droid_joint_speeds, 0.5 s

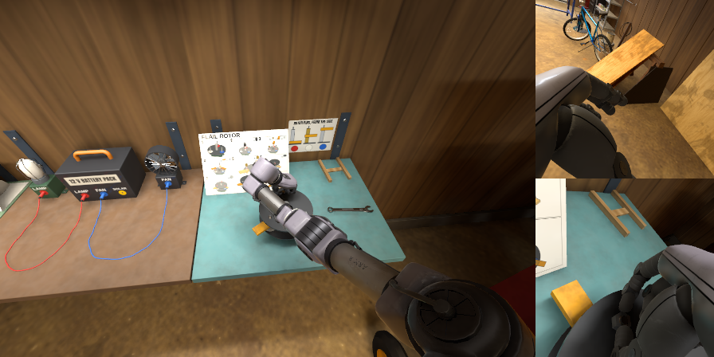R joints 38 28 42 -14 -90 99, 484 -652 127, 0 1 -100, -46 -89 -1, 6, tips 14 30 108, 22 59 108, 5 44 70, -11 40 62, -27 38 57. L joints 46 6 103 -55 -106 99, 538 459 522, 71 41 -57, 50 -87 0, 96, tips 15 12 123, 26 -105 124, 5 -106 125, -16 -106 122, -40 -102 103. Torso joints 578. Base. Head -58 45. Camera 203 -69 854, 37 -60 -71, -85 -53 0

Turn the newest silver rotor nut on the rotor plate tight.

[-0.72, 0.30, 0.95, 0.59, 0.59, -1.18, 0.87, 0.000, -0.008, 0.000, 0.000, 0.011, 0.000, 0.000, 0.000, 0.000, 0.000, 0.000, 0.000, 0.000, 0.000, 0.000, 0.00, 0.00, -0.01, 0.00, 0.00, 0.00, 0.00, 0.000, 0.000, 0.000, 0.000, 0.000, 0.000, 0.000, 0.000, 0.000, 0.000, 0.000, 0.000, 0.000, 0.000, 0.000, 0.000, 0.000, 0.000, 0.000, 0.00, 0.00]
